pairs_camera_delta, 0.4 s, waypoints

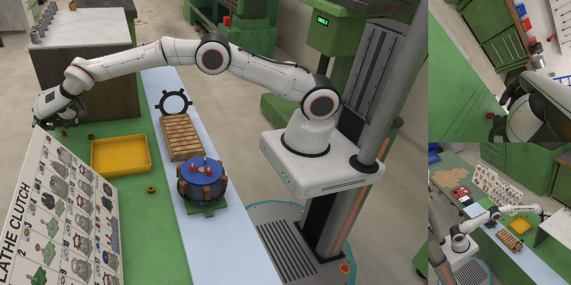R -570 -53 1105, -15 48 87, -96 14 -25, 14, tips 25 42 154, 25 92 157, 9 62 105, -14 57 94, -31 55 85. Base. Camera 1498, 4 -81 -59

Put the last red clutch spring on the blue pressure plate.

position x=-4 y=+19 z=+35 grip=+1 thumb thumb_x=+0 thumb_y=+0 thumb_z=+0 index index_x=+0 index_y=-1 index_z=-1 middle middle_x=+0 middle_y=+0 middle_z=+0 ring ring_x=+0 ring_y=+0 ring_z=-1 little little_x=+0 little_y=+0 little_z=+0 | base forward=+0 left=+0 turn_left=+0.0
